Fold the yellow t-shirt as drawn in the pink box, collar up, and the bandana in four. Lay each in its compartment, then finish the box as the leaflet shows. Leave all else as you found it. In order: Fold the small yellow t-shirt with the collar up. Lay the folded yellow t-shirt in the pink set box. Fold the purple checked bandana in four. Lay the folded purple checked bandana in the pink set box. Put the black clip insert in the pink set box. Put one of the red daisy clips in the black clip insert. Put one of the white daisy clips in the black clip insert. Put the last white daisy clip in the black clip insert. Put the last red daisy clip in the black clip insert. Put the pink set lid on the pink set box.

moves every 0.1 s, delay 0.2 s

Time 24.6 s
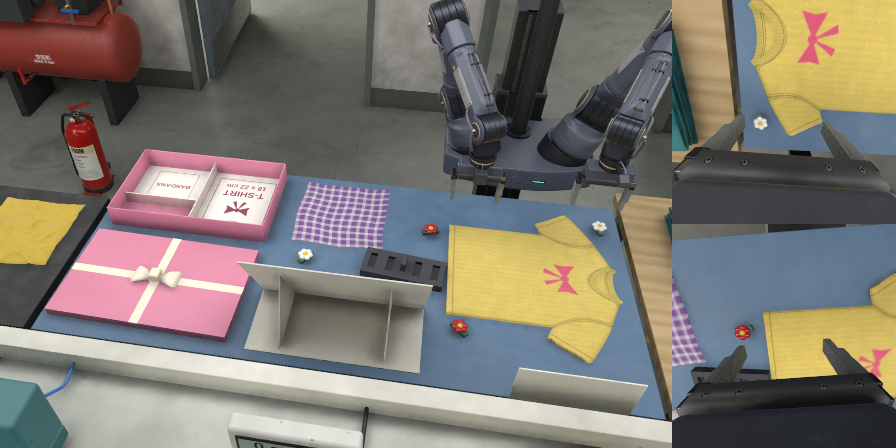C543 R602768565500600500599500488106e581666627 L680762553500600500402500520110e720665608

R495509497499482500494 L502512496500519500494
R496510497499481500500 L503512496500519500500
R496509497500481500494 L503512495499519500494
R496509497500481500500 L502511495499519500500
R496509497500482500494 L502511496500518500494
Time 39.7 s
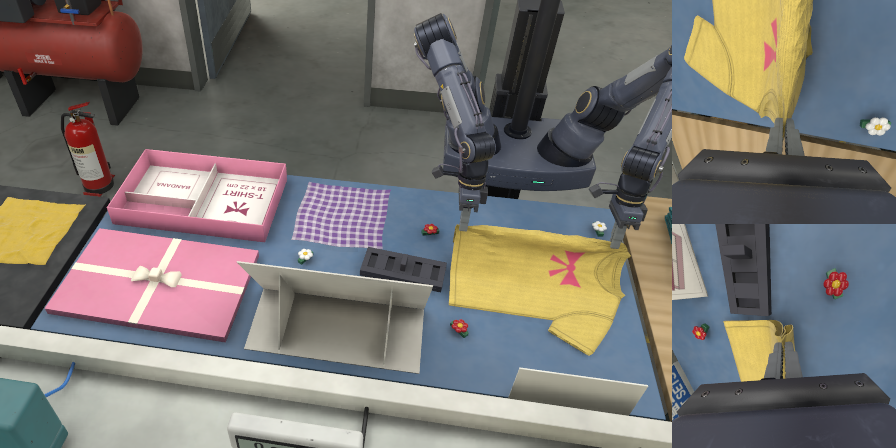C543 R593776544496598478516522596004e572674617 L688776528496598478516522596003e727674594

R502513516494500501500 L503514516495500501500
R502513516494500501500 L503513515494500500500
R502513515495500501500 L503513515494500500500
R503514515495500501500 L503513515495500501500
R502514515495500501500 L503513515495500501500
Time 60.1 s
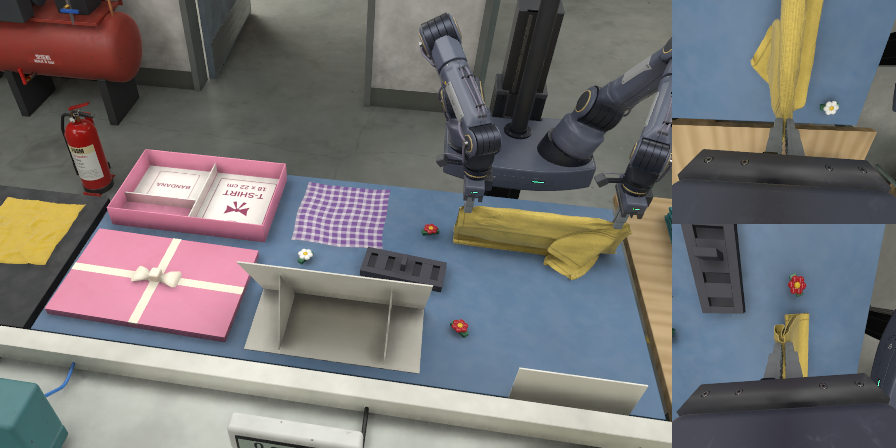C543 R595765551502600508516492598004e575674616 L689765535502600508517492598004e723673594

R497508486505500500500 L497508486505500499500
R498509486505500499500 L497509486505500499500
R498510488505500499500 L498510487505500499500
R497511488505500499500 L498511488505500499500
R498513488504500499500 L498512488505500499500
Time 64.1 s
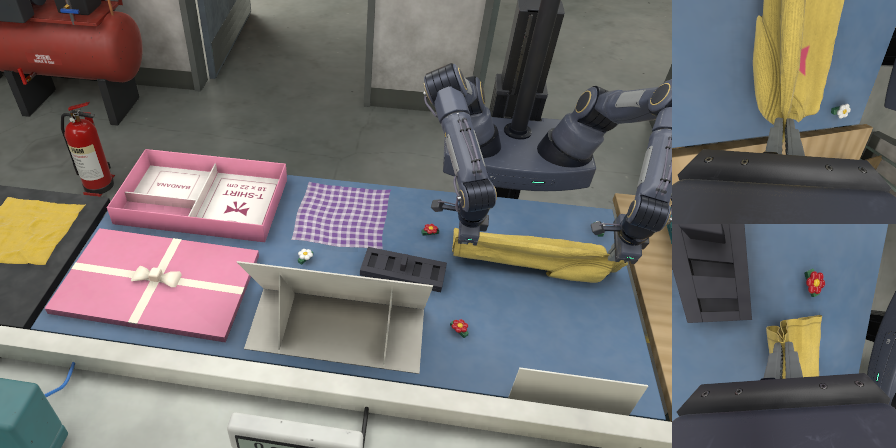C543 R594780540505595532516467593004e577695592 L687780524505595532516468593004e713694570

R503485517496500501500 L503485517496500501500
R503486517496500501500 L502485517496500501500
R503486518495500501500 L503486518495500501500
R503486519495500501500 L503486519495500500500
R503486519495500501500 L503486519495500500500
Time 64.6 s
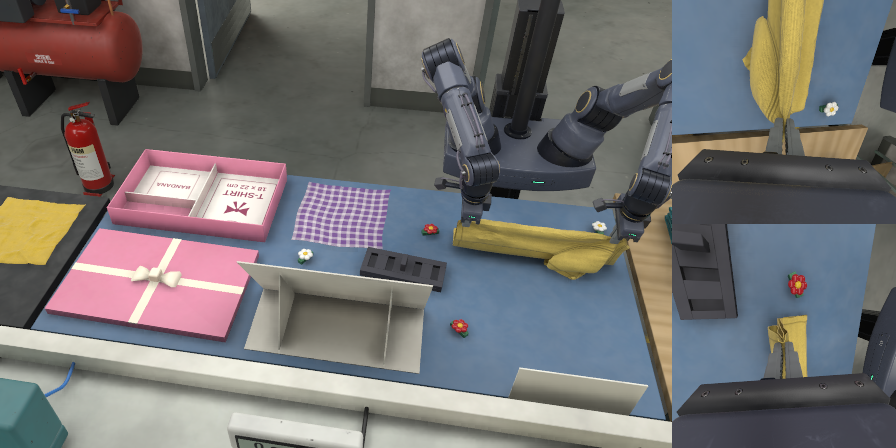C543 R595773549503597525516475595004e576683602 L689773533504597524517475595004e719683581

R503487519496500500500 L503487519496500501500
R503487519496500500500 L504487519496500501500
R503487520496500501500 L504487520496500501500
R503487520496500501500 L503488520495500501500
R503489519496500501500 L503489519496500501500
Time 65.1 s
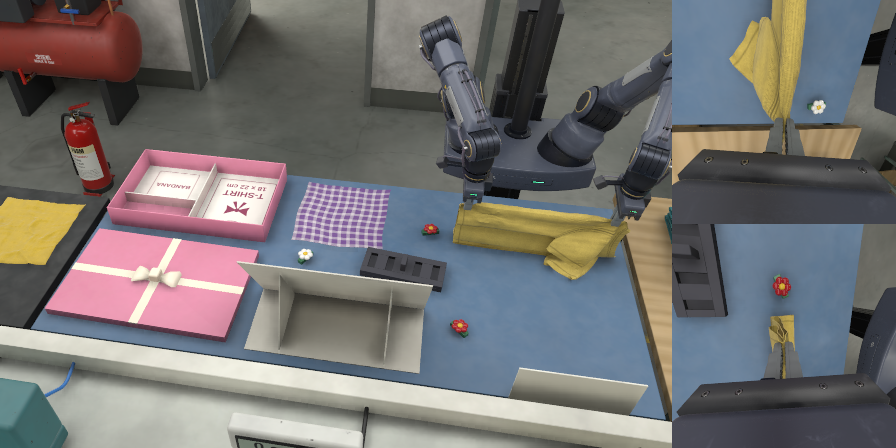C543 R597766558503599516516483597004e575675615 L690766542503599516517484597004e723674593

R502491515496500500500 L503491515497500500500
R502494511 L502493511498500500500
R501496507499500500500 L501496506
hold
hold
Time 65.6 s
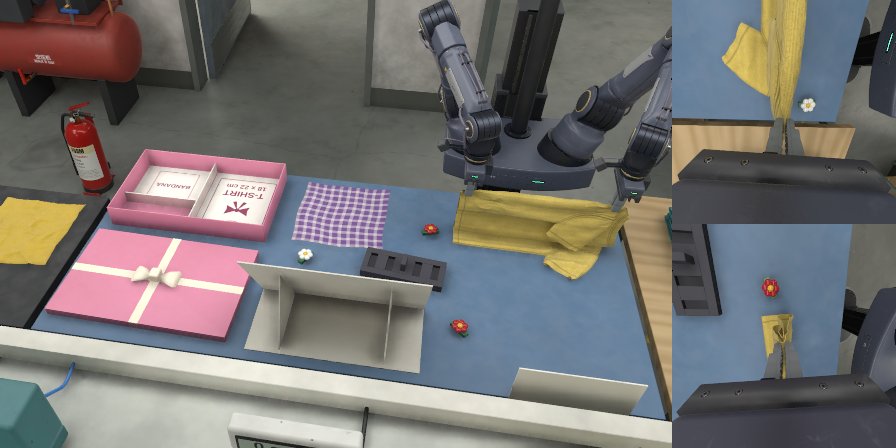C543 R598762565502599511517489598004e575669626 L692762550502599510517490598004e726668603

hold
hold
hold
hold
hold
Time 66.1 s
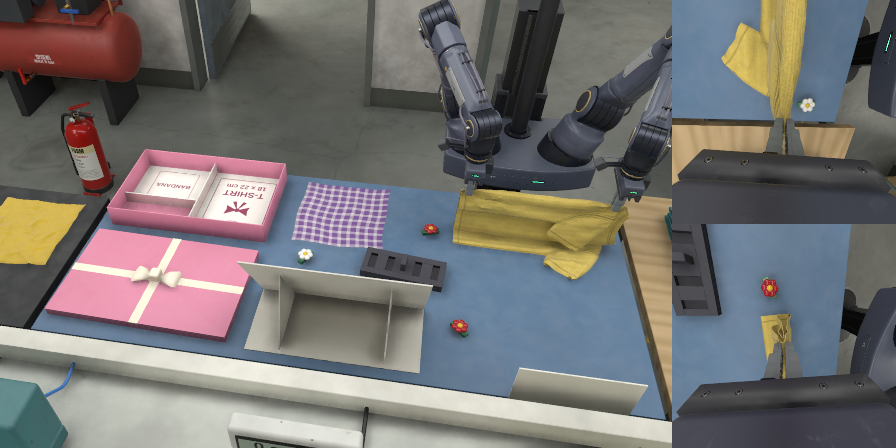C543 R598762566502599510517489598004e575669626 L692762550502599511517489598004e726668604

hold
R499502498501500500500 L500501499
R499504495502500500500 L499503496502500500500
R498506491504500500500 L499506492504499499500
R498508489505500499500 L498509489505499499500
R498510488506500499500 L498510488506500499500
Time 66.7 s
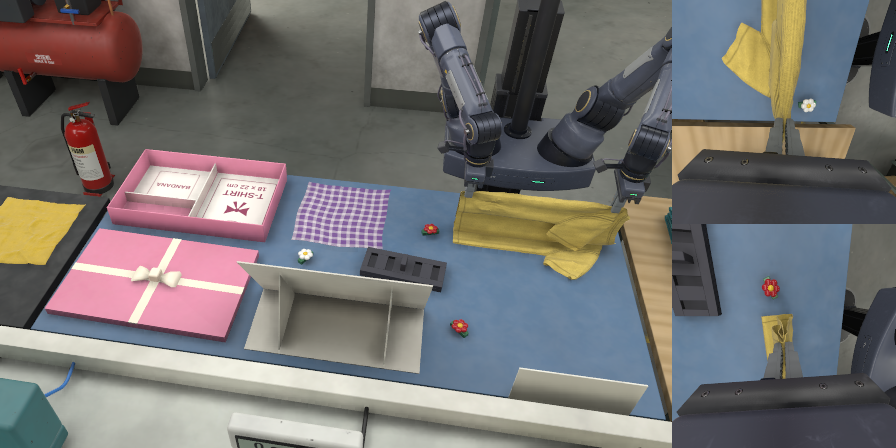C543 R598763564502599512516487598004e575670624 L691763548502599512517488598004e726669603

R498511489506500499500 L498510488506500499500
R498511488505500499500 L498511489506500498500
R498512489505500499500 L498512489505500498500
R498512489505500499500 L498513489505500499500
R498513489506500499500 L499513489505500499500
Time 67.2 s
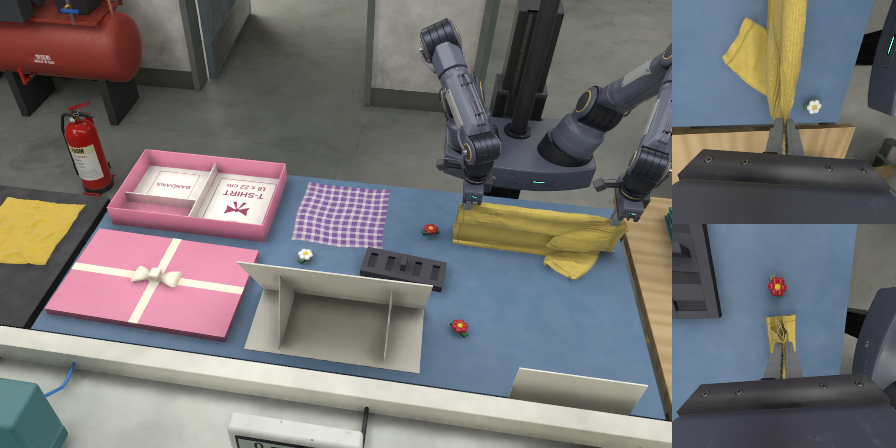C543 R597768557504597522516477596004e575676613 L690768542504597523516477596004e722675591

R498513490505500499500 L499513490505500499500
R498514490505500499500 L498513490505500499500
R498514491505500499500 L498513491505500499500
R498514490505500500500 L498514490505500499500
R498513490504500500500 L499513490504500499500
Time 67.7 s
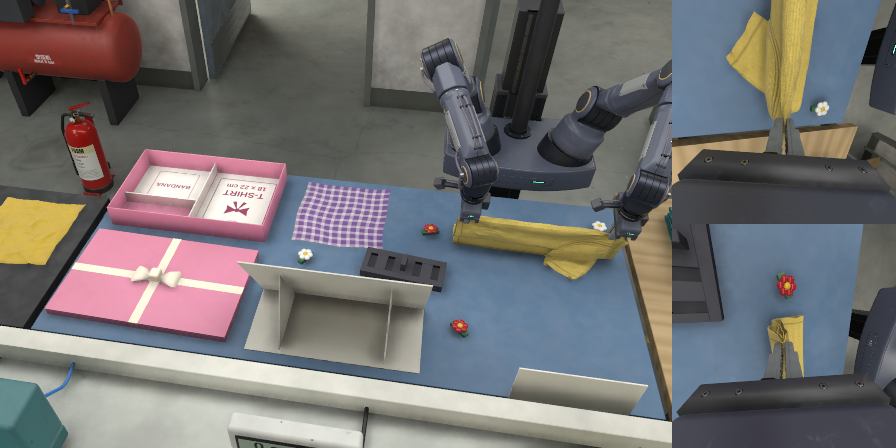C543 R596775552505595532516468593004e575684602 L689775536506595532516468593004e719683581

R498512490503500499500 L499513490503500500500
R498512490503500499500 L499513489503500500500
R498513489503500500500 L498513489503500499500
R498513488503500500500 L498512489503500499500
R498512488503500500500 L498511489503500499500
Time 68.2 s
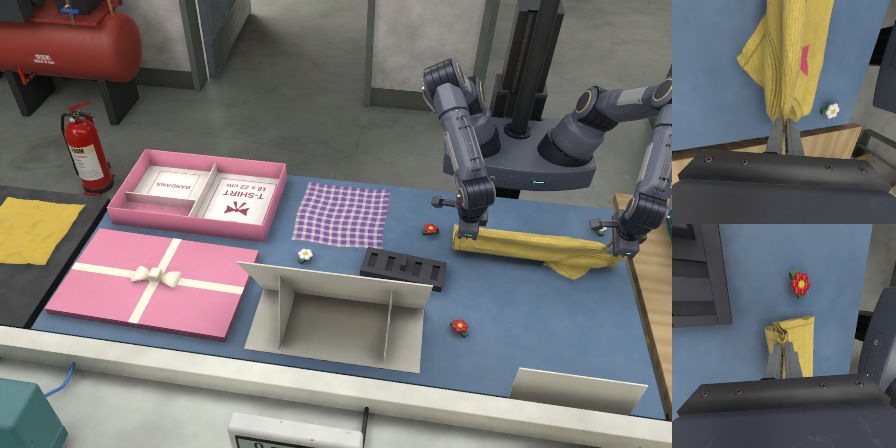C543 R595782546506592539515461591004e576693593 L688783530506592539515461591004e715692572

R498511489503500499500 L498511489
R498511489 L497512488502500500500
R498511489502500500500 L498511488502500500500
R498511488502500500500 L498511488503500500500
R498512487502500500500 L498511488502500499500
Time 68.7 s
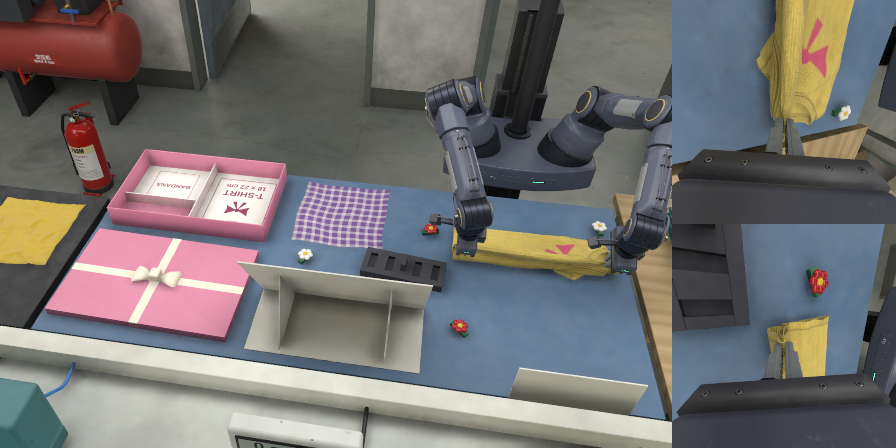C543 R594789540507590543515456589004e578703586 L687789524507590543515457589004e711701565

R497511488502500500500 L498511488502500499500
R498511489 L498510488
R498510489501500500500 L498510489501500500500
R498508491 L498508491
R499505494 L499506494
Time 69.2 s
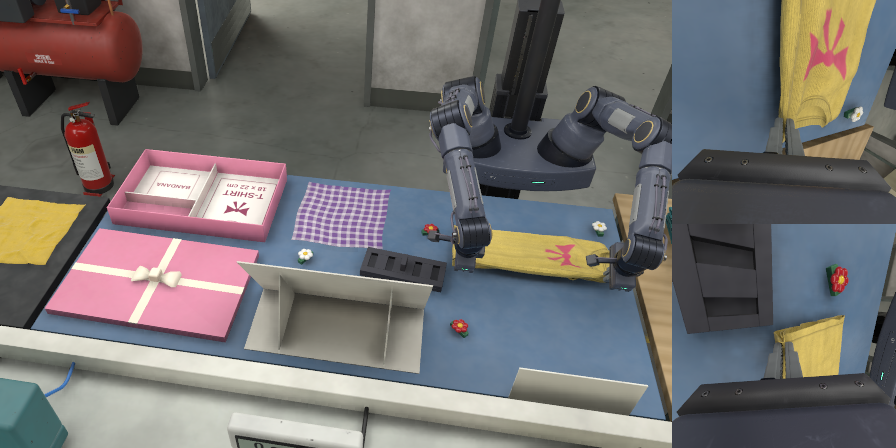C543 R593795533507588546515453587004e582714580 L686795517508588546514453587004e706713560

R499502497500500500500
R500500500 L500500500
hold
L500499501
hold
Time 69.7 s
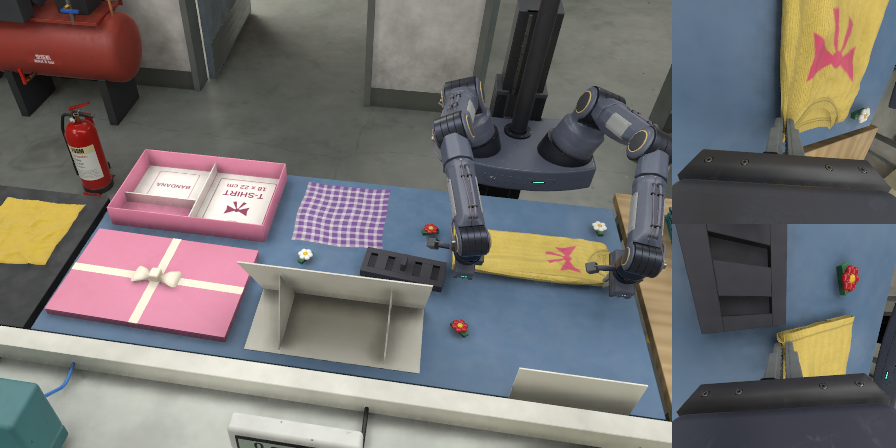C543 R592797530508588547515452587004e584720577 L686797514508588547514453587004e704719558

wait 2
R500499501500500500506 L500499501501500500506
hold
R500499501500500499511 L500499501500500500511
hold
R500499501500500500506 L500499501500500500504
hold
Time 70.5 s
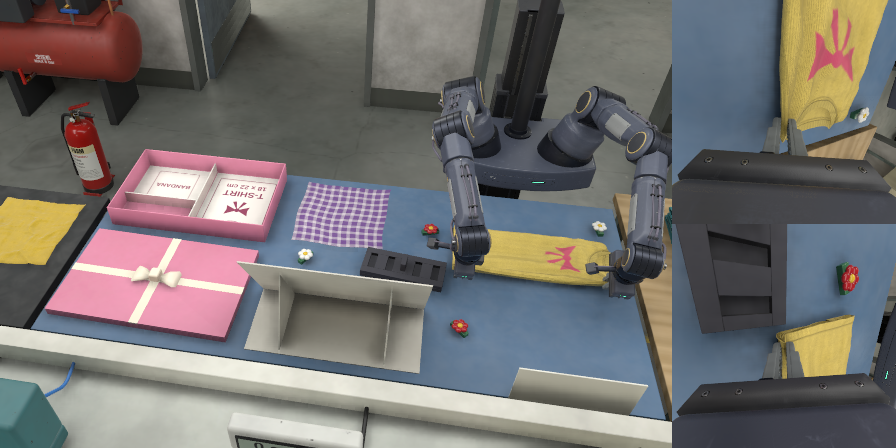C543 R592797530508588547515452587014e583720577 L686797514508588547514452587015e703719558

R500498500500500500500 L500499500
R499494498 L500495497
R499490495500500500504 L499490495500501500504
R499483493 L498483494500500500500
R500477493499499500504 L498477494499499500505
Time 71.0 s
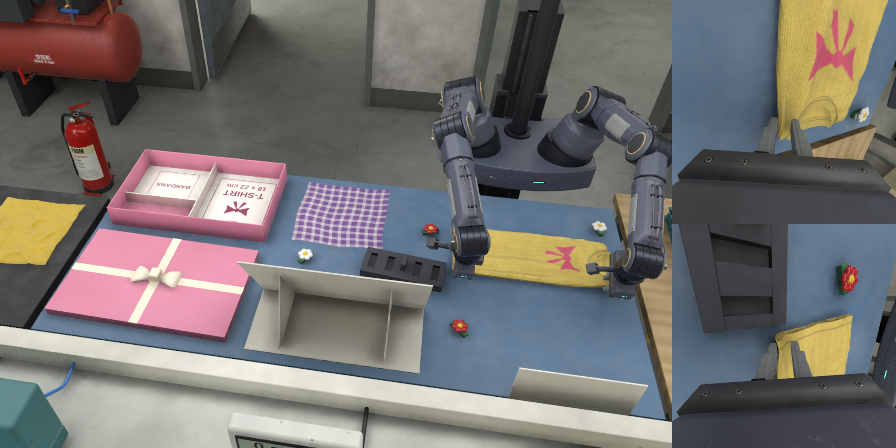C543 R592796530508588547515452587020e584720577 L686796513508588547514452587019e703720558

R502472496494496499500 L497472499494496499500
R506471499490492498504 L495470505490492498503
R508475501488489497500 L493475511488489497500
R510485500489488497503 L492485512489489497504
R511492499490488497500 L491493514490488497500
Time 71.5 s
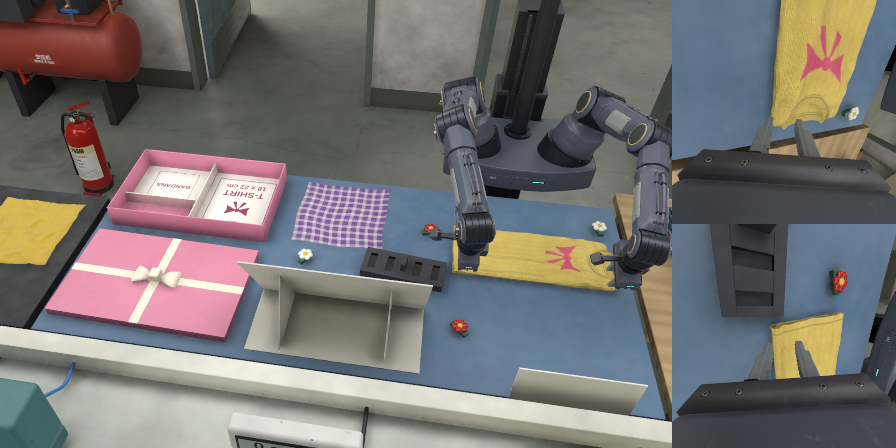C543 R592785526507591541509458590032e584713579 L684785512507591541509458590031e703712560

R512496500492488497503 L491496516492488497503
R512498500493488497500 L490497519493487498500
R513498500493488497503 L489498520493487498503
R515498500493487498500 L489498522493487498500
R516498500493487498503 L489498523494487498503
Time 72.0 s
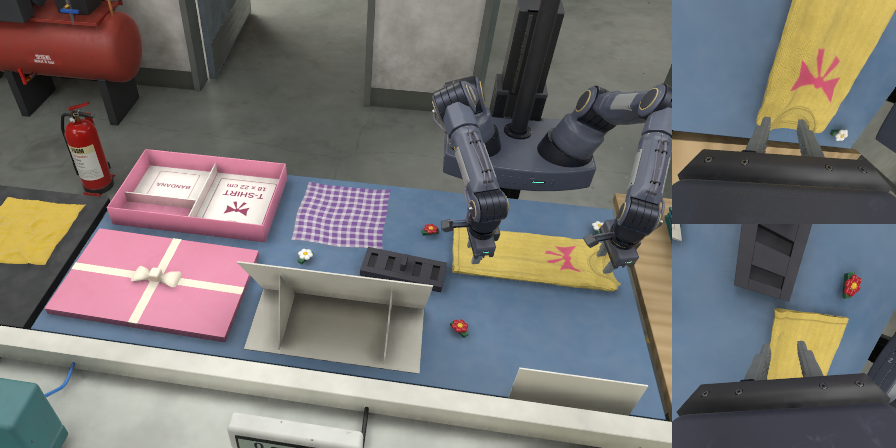C543 R598781526505596527487473596038e583702585 L679781519505596527487474596038e707694569

R517498500494486498500 L489498524494486498500
R517498500494486498500 L488498525494486498500
R518499500495486498500 L487498526495486499500
R518499499495486499504 L486499525495485499504
R518499499495486499500 L487499524496485499500
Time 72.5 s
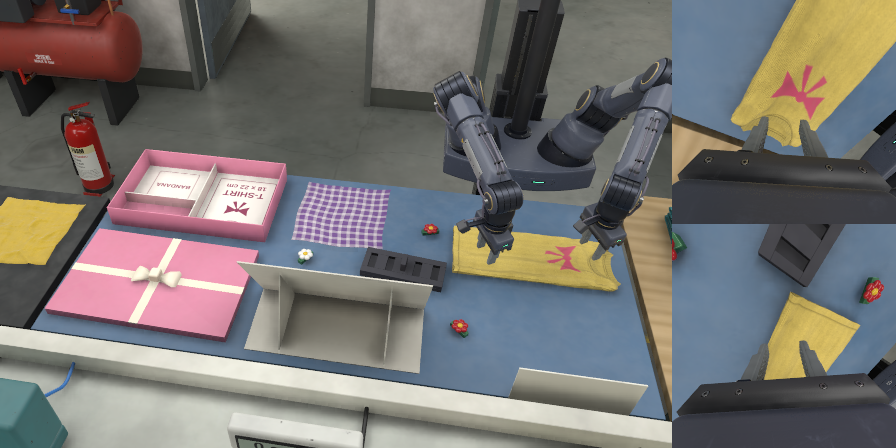C543 R606780525503598517464485592044e584698587 L673780530503599517464486592044e707683579

R518499499495485499500 L487499524496485499500
R518499499496485499500 L486499523496485499500
R519499500496485499500 L486499521496485499500
R518499500497486499500 L486499518497486500500
R517499500497486499503 L487499517497486500503
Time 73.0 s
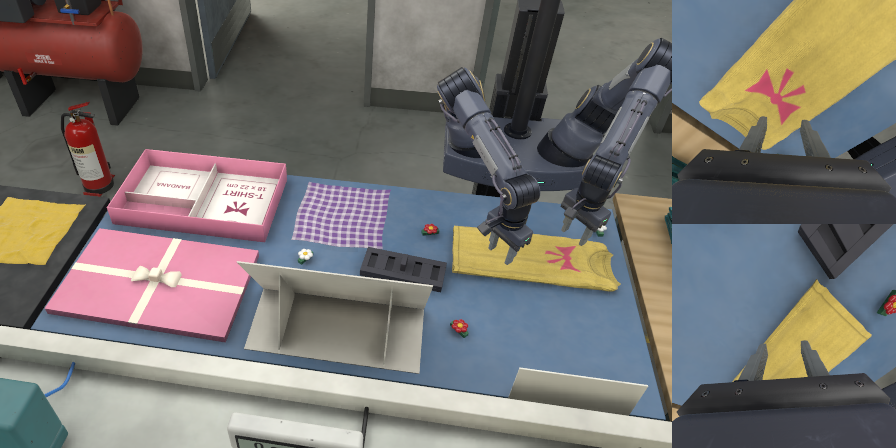C543 R616780524501600510441493580048e586696587 L666780542501600509440494580048e705675587

R517500500497485499500 L487499514498486500500
R516500500497485500500 L487500512498486500500
R517501500498485500500 L487502511498485500500
R517502500498486500500 L487503510498485500500
R516504500498486500500 L487504510498486500500
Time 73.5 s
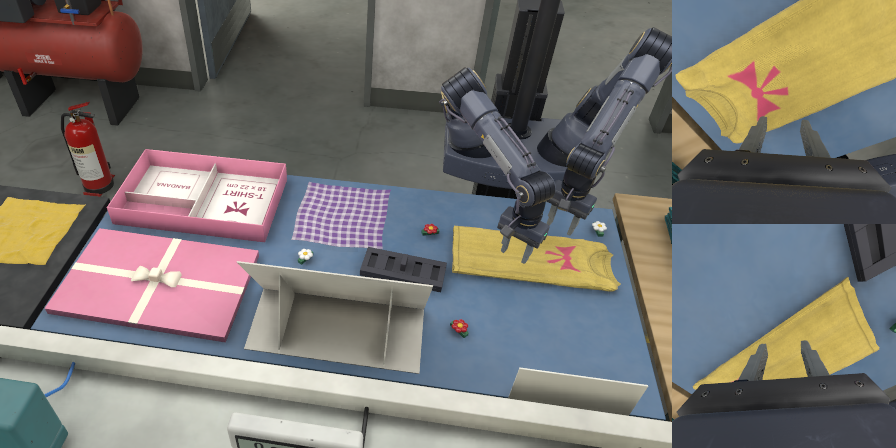C543 R624780524501600504422498562051e589696587 L659780550500600505422497562048e700672593

R517505501498485500500 L487505510498486500500
R517506501498485500500 L487505509499485500500
R517506500498485500500 L487506508499485500500
R516507500499486500500 L487507507499486500500
R516507500499486500500 L488507507499487500500
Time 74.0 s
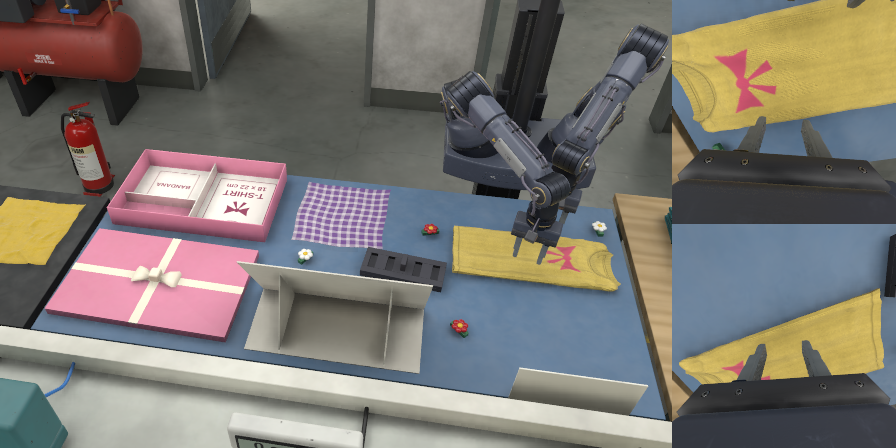C543 R633782524500600501408499539051e593697585 L653782555500600501408499539051e694671595

R513505501500488500500 L490506505499489500500
R510504502500491500500 L492504503500491500500
R505502501 L496502502500495500500
hold
hold
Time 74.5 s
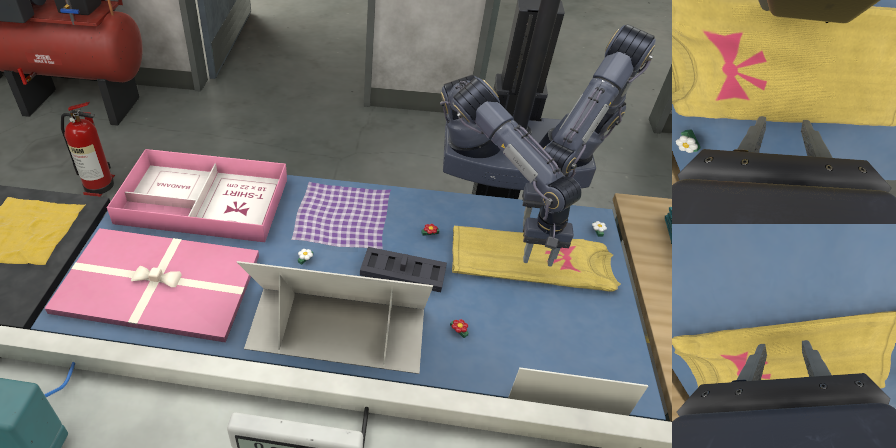C543 R640786523500600501402499518051e596701582 L647786557500600500402500519051e687672596

R500499501500499500500
hold
hold
R500503501 L500502500
R501506501 L500506500
